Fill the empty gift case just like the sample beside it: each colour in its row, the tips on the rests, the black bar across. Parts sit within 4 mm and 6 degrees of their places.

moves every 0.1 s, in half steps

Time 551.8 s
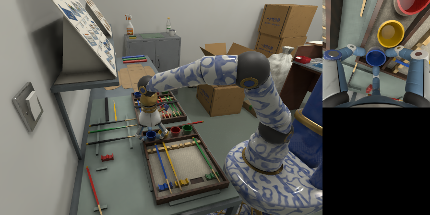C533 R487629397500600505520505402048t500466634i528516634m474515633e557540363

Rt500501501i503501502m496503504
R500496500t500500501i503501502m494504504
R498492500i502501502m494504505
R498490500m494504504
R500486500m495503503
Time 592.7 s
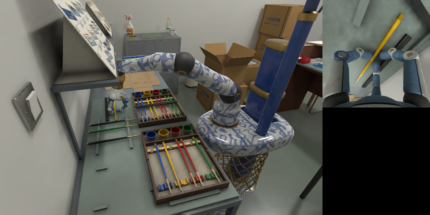C533 R432635453477597493407476472020t500482633i515509632m485509633e521559430

hold
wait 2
R500504500502500502500
R498508500
R498510500
R500512502
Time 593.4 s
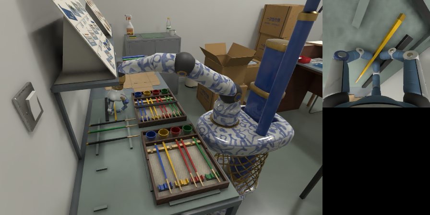C533 R432636453476597494407476472020t500482632i515509632m485509633e521559429

R500514502
R498516500
Rt500498502
R496514500t500498503
Rt500497503
Rt500497503
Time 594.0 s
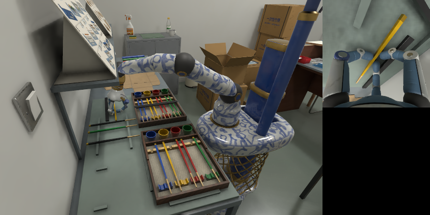C533 R432636453477597494407477472019t500484631i515509632m485509633e521559429

Rt500501502i498499500m503498500
Rt500504502i496498500m505497500
Rt500504501i496498500
Rt500504501i496498500m505497500
Rt500504501i496498500m505497500
Ri496498500m505497499
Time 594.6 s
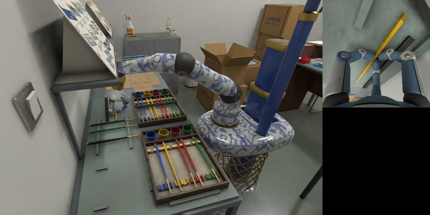C533 R433636453477597494407477472009t500486632i511506633m490506633e521559429

Rt500499500i496497500m505497499
Ri496497500m505496499
Ri495496499
Ri499499499m501498499
Rt500505499i494496495m505496495
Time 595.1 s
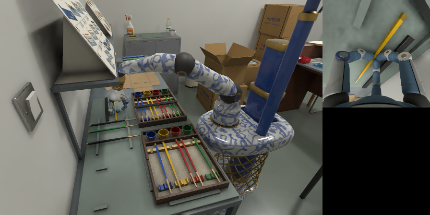C533 R432636453477597494407476472005t500485632i507505634m494504634e521559429

Rt500509496i489494490m511493490
Rt500511494i486492487m514491487
hold
Rt500511494i487492489
hold
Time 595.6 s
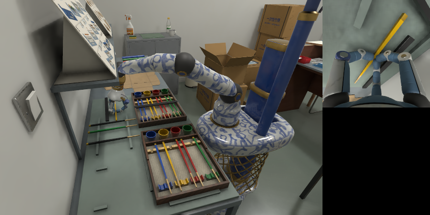C533 R432636453477597494407476472003t500486632i506504632m495504632e521559429

hold
R496506500
R496500500
R500496500498498502500
R506492500498496504500
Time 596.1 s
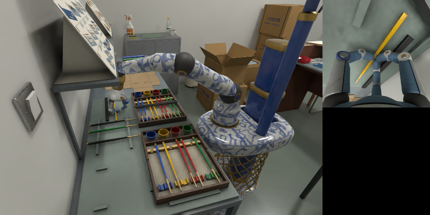C533 R432636453477597494407476472003t500486632i506504632m495504632e521559430

R522484500496488508500t500511493
R540478496494478510500
R558468486498466512500
R570460473502454512500e570430503
R578456457506442512500e578432505
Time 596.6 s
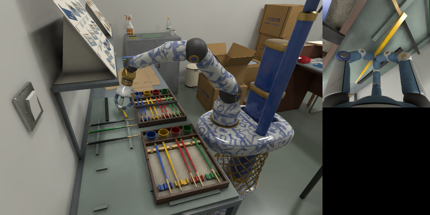C533 R444628450470594485421466450003t500486632i506504632m495504632e535544431

R578458447510434512500e584436509
R577462437516430512500
R573468429520428512500
R569474427520426510500
R567478425522428508500
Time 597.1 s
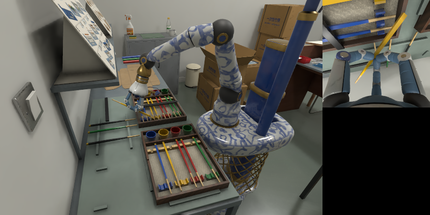C533 R465619433470593479474471408003t500486632i506504632m495504632e558529435

R563482423524428508500
R561486421522428508500
R559490424522428506500
R559494422522428504500
R557498422522428504500
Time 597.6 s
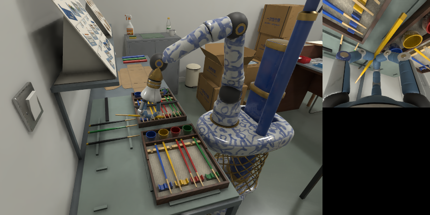C533 R481616414476595481535490407003t500486632i506504632m495504632e570524440

R557500422522428504500
R557504422520428502500e512502482
R555508422518428502500e508504474
R555512422518428500500
R553516422518428498500
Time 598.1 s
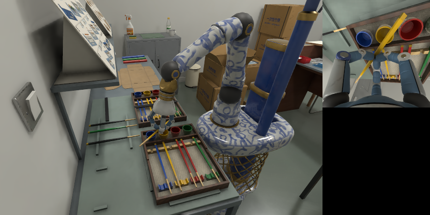C533 R499617390485598488590509457003t500486632i506504632m495504632e573524435

R551520424516430498500
R549524428512434498500
R542526440510444498500
R532526452508454498500
R524526466506468496500
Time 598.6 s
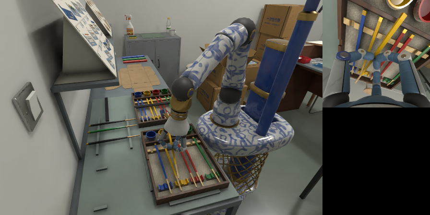C533 R511624372492600495598509515003t500486632i506504632m495504632e572528425

R516524480504480498500
R508518490500490500500
R504512496498496500500
R500506500
hold
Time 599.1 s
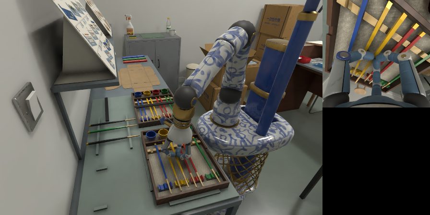C533 R514629369493600495596508525003t500486632i506504632m495504632e571529422

hold
hold
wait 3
R498504500500498496500
R496508500498498494500
R498512500
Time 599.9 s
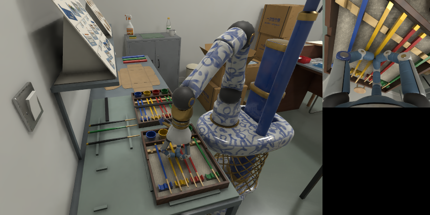C533 R513630369495600494596506526003t500486632i506504632m495504632e570530421

R500512500
R500510500
R500508500
hold
hold
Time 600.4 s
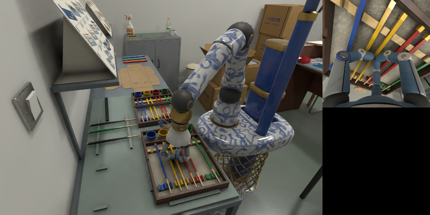C533 R513632369496600494596506526003t500486632i506504632m495504632e569530421

Rt500508495i490494492m510493491
Rt500503498i496498497m504497497
Rt500499500i501500500m499500500
Rt500498500i501501500m499501500
Rt500497500i502501500m498501500
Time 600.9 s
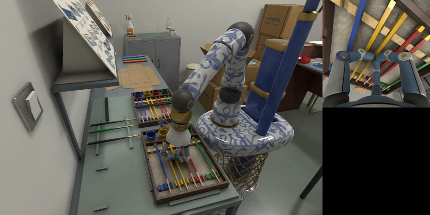C533 R513632369496600494596506526005t500485632i507505632m494504633e569530421

Rt500497500i502501500m498502500
Rt500494500i506504500m494504500
Rt500494501i507504500m492504500
Rt500494501
Rt500495501
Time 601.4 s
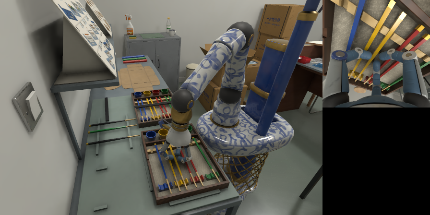C533 R514632369496600494596506526019t500479632i514509632m487509633e569530421

hold
hold
Rt500498502
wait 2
R498500500t500499502
R500496502
R500492502t500499502
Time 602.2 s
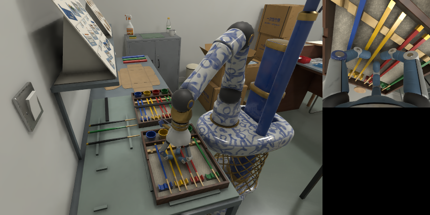C533 R513631369495600494596506526023t500477633i515509632m485509633e569530421

R500488500
Rt500503500
Rt500505499
hold
Rt500503499
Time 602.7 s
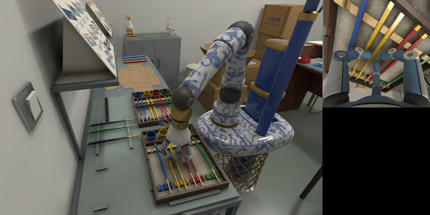C533 R513630369496600494596506526021t500481633i515509632m485509633e569530422

R500498502t500498500i503501501m497501500
R498486508500504500500t500492500i508504501m492504500
R498476520498512500500t500486501i513507501m487507501
R496470542496526500500t500485505i515509507m485509507
R495468564496540502500t500484511i514508511m484509512
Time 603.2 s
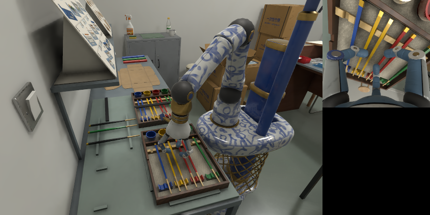C533 R513626374495600493599506516045t500469634i526515635m474515635e571527427

R493468586496552502500t500489511i511506511
R491470604494562500500
R491474614492570500500
R491476616490572500500t500498501m500500501
R489480618490572498500t500499499
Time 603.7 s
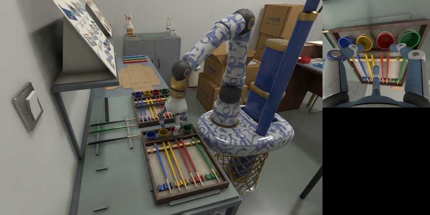C533 R510618402489599489590506457070t500458646i537522646m463521645e579521449

R489482618490574498500
R491484618490574498500e535502576
R491486618488572498500
R489490616486572496500t500500501
R489490616486572496500
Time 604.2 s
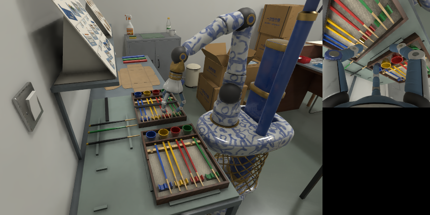C533 R507614434483597486541494409070t500457645i537521646m463521645e589522468

R489490616486572496500
R489492616484572496500
R487494614482572496500
R487496614482572494500
R489500614482572492500
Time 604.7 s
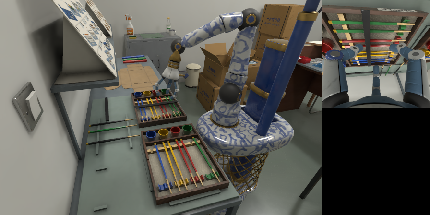C533 R504612466477596482474476406070t500457646i537521646m463521645e594523470

R489502612480570494500
R489504610478570492500
R491506610478570490500
R487510608480570492500e349514413
R485514608478570494500e352532461
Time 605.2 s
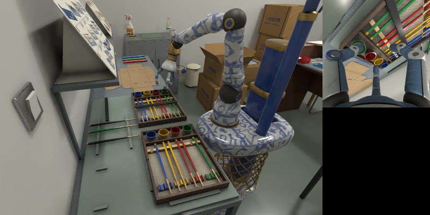C533 R501613496471594480421465449070t500457646i537521646m463521645e570523454

R489524606476566494500
R493532596476560494500
R495538576480550494500
R496542556486538496500
R498538534492524498500
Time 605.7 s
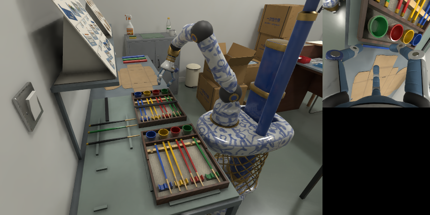C533 R498622520466591477406465502070t500457646i537521646m463521645e542535462

R498530516496512500500
R498520506500504500500
R502512502
R502506500
hold
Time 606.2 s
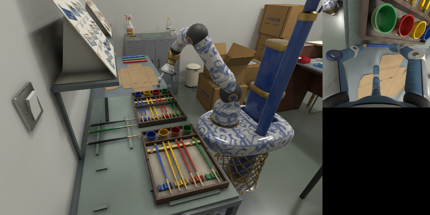C533 R498627522465591477406466508070t500457646i537521646m463521645e539537465

hold
hold
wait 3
R500502498
R502504498
R502508498
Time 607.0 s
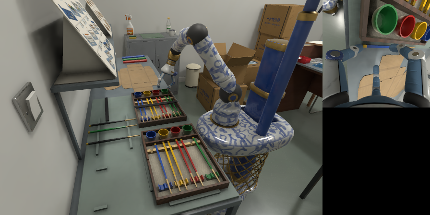C533 R498628522465591477406466508070t500457646i537521646m463521645e539537465

R500510500
R500508500
Re492504496
R500502500t500499500
hold
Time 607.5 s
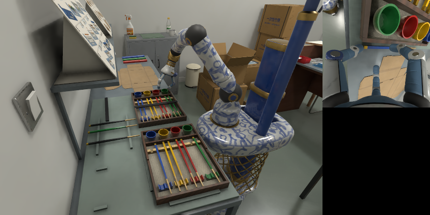C533 R498629522465591477406466508069t500458646i537521646m463521645e538538464

hold
R490500498t500498500
R478500494
R470502492
R466502490500502500500
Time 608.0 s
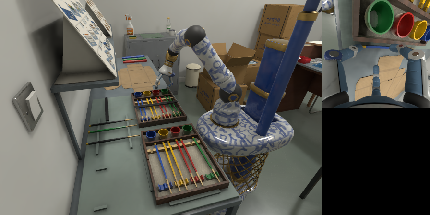C533 R494629520465591477406466508071t500456645i537521646m463521645e536539464

R460502490
R458502488
R456502488t500501500
R454502488
R452502488e482516490
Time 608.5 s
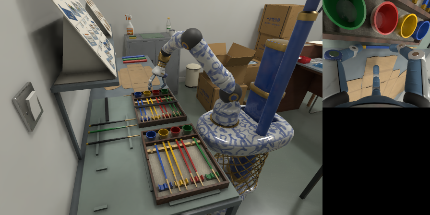C533 R483629518466591478406467508071t500456645i537521646m463521645e533541462

R452500488t500501500
R452500486
R454500488
R456500488
R458500490
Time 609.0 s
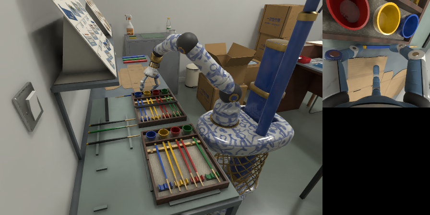C533 R471630514466591477406467508070t500457645i537521646m463521645e528546461

R462500490
R466500492
R470500492
R476500494
R486500496
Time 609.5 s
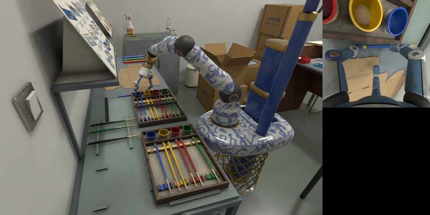C533 R461630512465591477406466508070t500457645i537521646m463521645e525549460

hold
R502498500e496502494
R506494502
R506490502
R504490502
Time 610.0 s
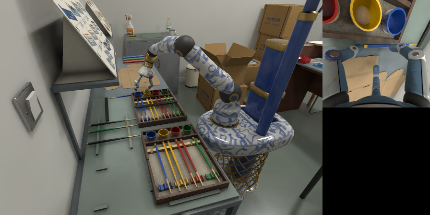C533 R462628512465591478406466508070t500457645i537521646m463521645e525548460

R500492500
R500494500
hold
hold
hold
R498488500500502498500t500505495i495497494m505497494
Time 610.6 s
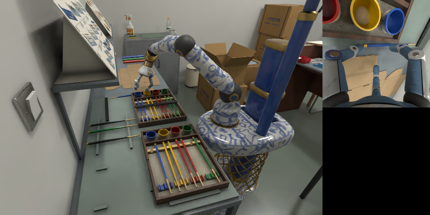C533 R462627512465591477406466508070t500457645i537521646m463521645e526548460

R494476498500506498500t500509491i490495487m510495487
R486472496496514496500t500511488i490494488m510494488
R476472494494522494500t500510491i491495492m509495492
R468476492492532490500t500507496i491495498m509495498
R466482488490540488500t500504499i491494499m510494499
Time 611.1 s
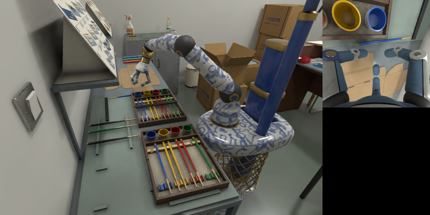C533 R457620510466592480408472526040t500471633i524514633m476514633e525549458

R460490486490548488500t500503500i491495500m509495500
R456496482490552486500t500505500i495497500m505497500
R456504480490556484500t500507500i497498500m503498500e472536482
R458512482492560484500t500505500i498499500e470540480
R462522482496558482500t500504500e472540480
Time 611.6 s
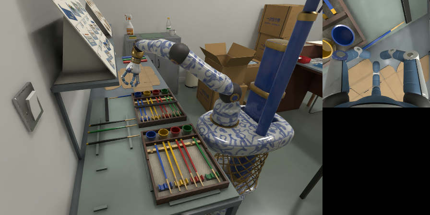C533 R446620506472595487430488570022t500479633i516509633m485509633e518557454

R468530482498556480500e474542482
R478536484504550480500t500502498i496498498m504498498e474544482
R488538486508540480500t500502500i500500499m501500500e478542482
R496534492510530482500t500502499i498499499m503499499e480538486
R502528496510520484500t500502501i502501501m498501501e482534490
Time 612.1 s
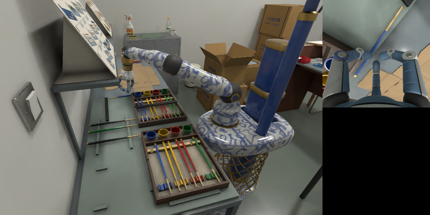C533 R441630502487599501463495593017t500482632i513508632m487508632e511568450

R504520496508512486500t500501500
R506514498506506488500
R506510500506502492500
R504504500504500496500
hold
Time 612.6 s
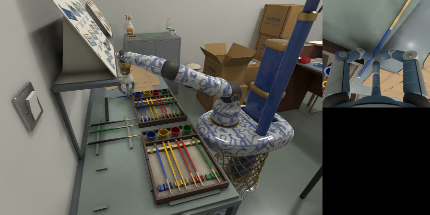C533 R443634502497600507468492595018t500483632i515509633m485509633e509573449

hold
hold
R500500500
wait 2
R498504498500500498500
R498508496
R500512498
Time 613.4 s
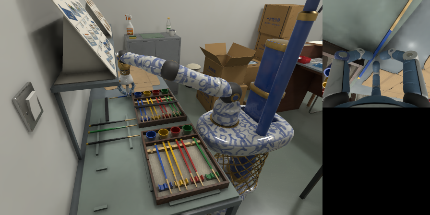C533 R442635501498600507468493594018t500483632i515509633m485509633e509574449

R500512500
R500512500
R500508500
hold
Rt500499501
hold
Rt500499502
Rt500501502i498499500m502499500
Rt500504501i496497500m504498500
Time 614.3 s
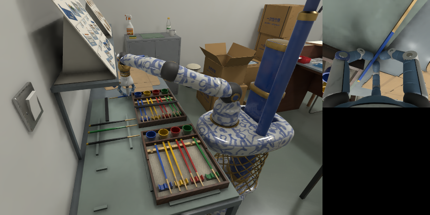C533 R442637501498600507468493594017t500484632i514508633m486508633e509575449

hold
Rt500504500i496497500m504497500
Rt500499501i498499500m504497500
Ri500500499m505497500
Rm505497499
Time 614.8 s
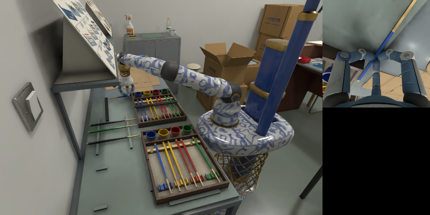C533 R442637501498600507468493594009t500486632i511506633m491506633e509575449

Rm505497499
Ri501500500m505497499
Rt500503498i495497497m505496496
Rt500507495i490494493m509494491
Rt500511494i486492490m512492488
